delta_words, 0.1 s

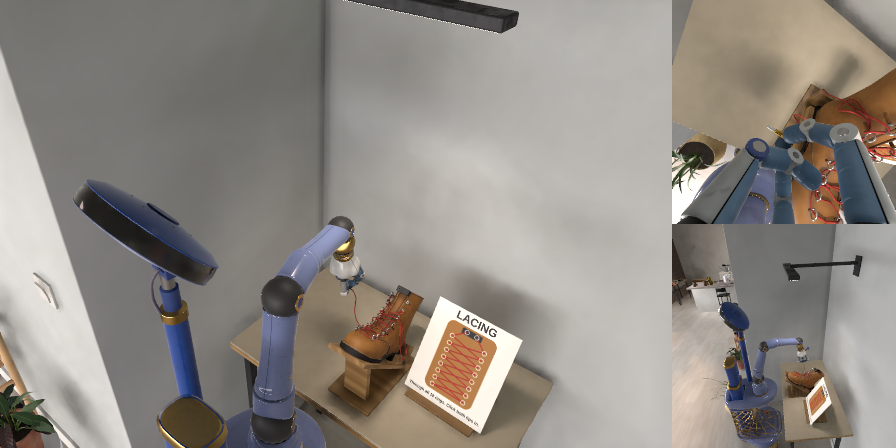R 59 1121 1257, 11 98 14, 79 1 -62, 13, tips 0 27 99, 8 3 133, -7 3 132. Base. Camera 2174, 1 57 82, 100 -2 0

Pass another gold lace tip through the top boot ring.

R right 40 down 3 near 20 tipaway 5 tipright 4 close 13t500500500i497500499m505499497
